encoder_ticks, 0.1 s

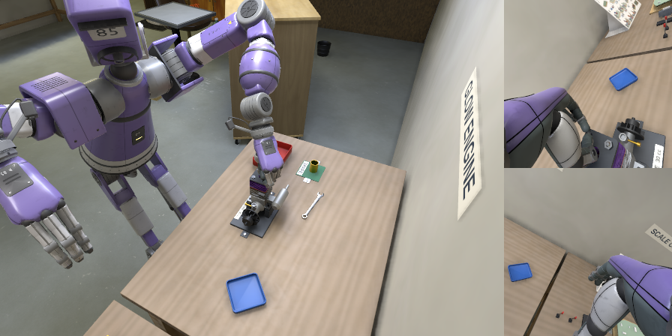R joints 28 112 22 105 105 -72 23, 447 -382 385, 0 0 -100, 100 0 0, 96, tips 15 -12 123, 21 106 124, 4 106 125, -13 107 122. L joints 154 34 -142 115 73 -27 60, 515 95 157, 0 0 -100, -87 49 0, 0, tips 17 -35 106, 19 -56 108, 6 -45 63, -10 -43 56. Torso joints 441. Base. Camera 876 -425 796, -46 58 -68, 79 61 -1
2368,3323,2294,3240,3239,1226,2309,96,15,-12,123,21,106,124,4,106,125,-13,107,122,3805,2434,430,3357,2881,1739,2732,0,17,-35,106,19,-56,108,6,-45,63,-10,-43,56,441,0,0,2048

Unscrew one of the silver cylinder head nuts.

2369,3323,2295,3240,3240,1225,2309,96,15,-12,123,21,106,124,4,106,125,-13,107,122,3736,2459,547,3392,2770,1516,2980,0,18,-42,102,21,-46,102,6,-45,63,-10,-43,56,440,0,0,2048
